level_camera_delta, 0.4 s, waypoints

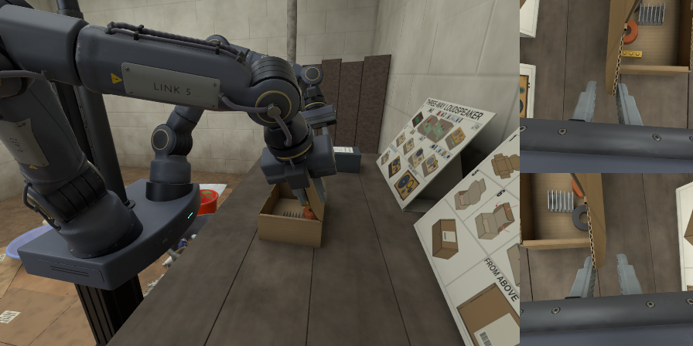R 90 211 424, 34 86 39, 93 -25 -27, 26. L 176 209 727, 8 86 -51, -93 25 27, 24. Base. Camera 1219, -1 36 93, 100 3 0

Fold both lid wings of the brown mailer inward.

R498499501500500500474 L499500501500500500476 B500500500
